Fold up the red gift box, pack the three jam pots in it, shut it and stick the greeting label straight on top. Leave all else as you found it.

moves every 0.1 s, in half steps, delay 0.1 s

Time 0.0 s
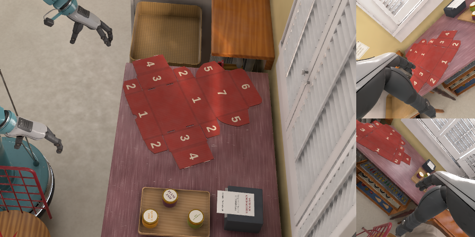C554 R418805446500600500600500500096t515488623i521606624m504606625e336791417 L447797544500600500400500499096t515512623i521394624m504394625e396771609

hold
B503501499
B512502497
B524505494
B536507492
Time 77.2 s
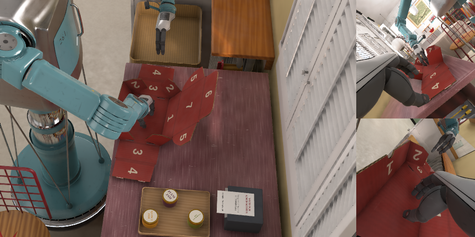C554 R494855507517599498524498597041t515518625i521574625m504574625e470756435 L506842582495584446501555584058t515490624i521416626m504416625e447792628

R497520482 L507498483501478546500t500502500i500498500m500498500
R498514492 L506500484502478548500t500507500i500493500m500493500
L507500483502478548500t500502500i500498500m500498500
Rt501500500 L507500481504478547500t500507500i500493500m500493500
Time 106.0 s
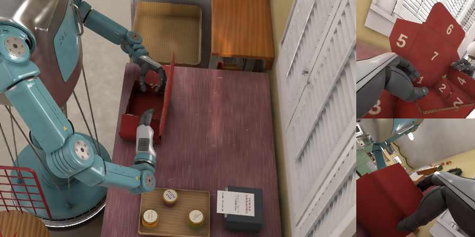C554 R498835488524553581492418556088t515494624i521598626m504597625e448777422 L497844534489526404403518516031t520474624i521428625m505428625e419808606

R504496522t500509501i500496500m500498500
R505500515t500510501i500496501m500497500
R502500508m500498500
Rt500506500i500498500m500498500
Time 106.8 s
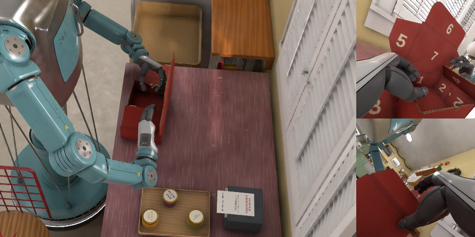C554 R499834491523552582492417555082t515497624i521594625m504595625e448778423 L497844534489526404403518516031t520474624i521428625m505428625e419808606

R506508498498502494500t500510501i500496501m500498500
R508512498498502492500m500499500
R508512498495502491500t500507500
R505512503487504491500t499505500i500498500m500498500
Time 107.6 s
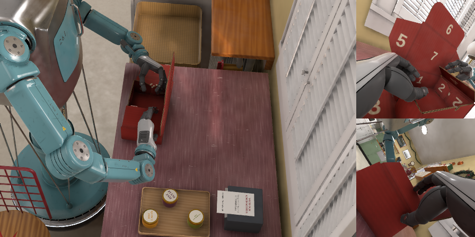C554 R501839492538566564486435575065t515509625i521588626m504590625e446773417 L497844534490526404403518515031t520474624i521428625m504428625e419808606

R496520516446524481500t500504500i500497500m500497500
R496522514447526485500t500504500i500496500m500497500
R497526511451526490500t500504500m500497500
R497528505461522495500t500504500i500496500m500497500
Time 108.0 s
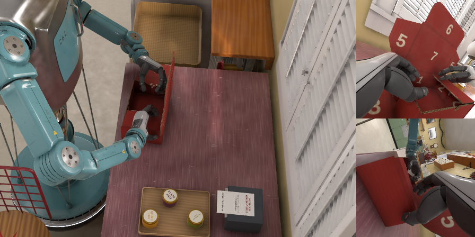C554 R500844493555579528496469595058t515513625i521585626m504586625e441771412 L497844534489526404403518516031t520474624i521428625m504428625e419808606

R500528500471518500500t500504500i500496500m500497500
R501526498478514504500t500504499i500496499m500497499 L494512502t495505500i500499500m500499500
R501524496483512505500t500504499i500496499m500496499 Lt495507500i500497500m500497500
R502524491487510504500t500504499i500495499m500496500 L494510502t495508500i500496500m500496500
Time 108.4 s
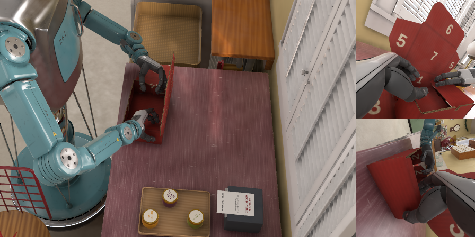C554 R500849492556583508507486599049t515517624i521581625m504582624e441773413 L497844534489526404403517515032t521474624i521427625m505427625e418808606

R500526487487508506500t500504500i500495500m500496501 Lt494509500m499497500
R503526489489506505500m500497500 Lt493509500m499498500
R503524491492506502500t500504500i500496500m500497500 Lt492509500
R501522496496504501500t500504500i500495500m500496500 Lt491510500
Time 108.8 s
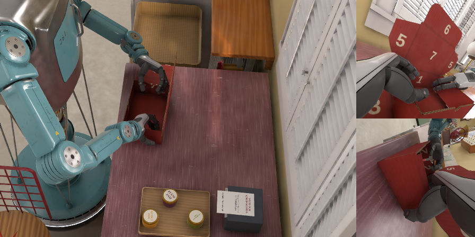C554 R500855490553585499512493599041t515521624i521577625m504578625e442775415 L497844535489526404403517516040t520479624i521424625m504423625e418808606

R499520498t500505500i500495500m500496500 Lt490509500
Rt500505499i500494499m500496499 Lt490509500m499500500
Rt500507499i500492499m500496500 Lt490508499
R501502498t500507499i500492499m500496500 Lt490507499
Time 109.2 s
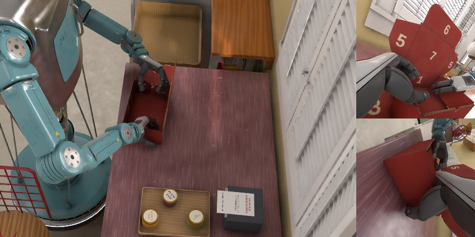C554 R500857490553585499513494599032t515528623i521575625m504573625e441777416 L497844535489526404403517516045t518483625i521424625m504423625e419808606

Rt501506499i500491499m500496500 Lt489506499m499501500
Rt501507498i500490498m500495499
Rt501508498i500489498m500495499 Lt489505499
Rt501509498i500489498m500495499 Lt490504499
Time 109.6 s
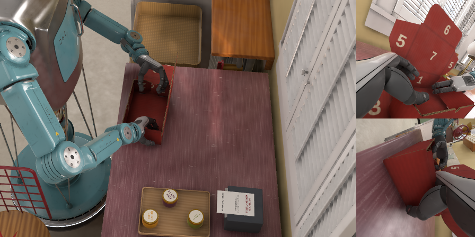C554 R500857490553585499513494599026t516531623i521572625m504570625e441777416 L497844535489527404403517516046t516485625i521424625m504424625e419808607

Rt501510497i500489498 Lt490503499
hold
Rt500510497m500496499 Lt490502499m500500501
Ri500489498
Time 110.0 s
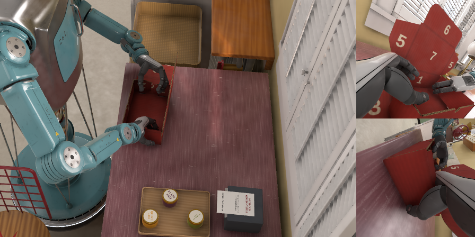C554 R500857490553585499513494599023t516531623i521571625m504569625e441777416 L497843535489527404403516516045t516484625i521424625m504423625e419808607

R501500498t501514496i500486497m500495499 L492514500i500499500m501500500
R503500495498498501500t501515495
R504498493498496501500t501517494i500486496m500494498 L490514501
Rt501517494i499485496m500493498
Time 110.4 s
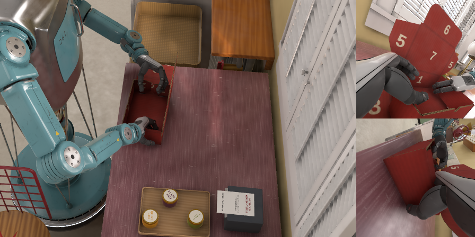C554 R500857489553585499511494599019t516534622i521568625m505567625e442775416 L497844535489527404403516516044t515483625i521423625m504423625e418808607

Rt501517494i499484496 L490514501m500499500
R502500499t501517494m500493498 Lt490505498
Rt501518493i500484496m500493498
Rt501520492i500483495m500492497
